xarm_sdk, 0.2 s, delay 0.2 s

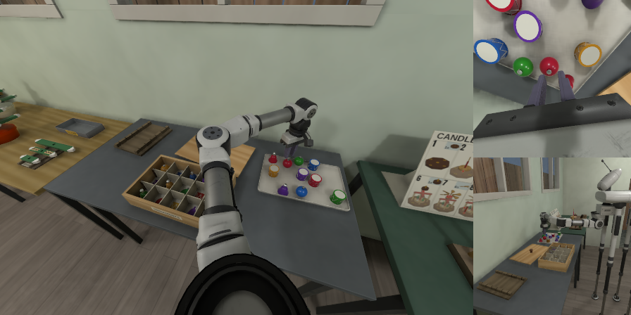R 799 -194 86, 0 2 -100, -52 86 2, 23. Base. Camera 252 6 582, 71 5 -70, 8 -100 0
arm.set_servo_cartesian([798.9, -194.0, 86.3, 179.1, 0.5, -148.9])
arm.set_gripper_position(180)
base.move(0.0, 0.0, 0.0)

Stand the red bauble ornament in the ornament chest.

arm.set_servo_cartesian([799.2, -196.8, 79.0, 179.2, 0.5, -149.0])
base.move(0.0, -0.1, 0.0)
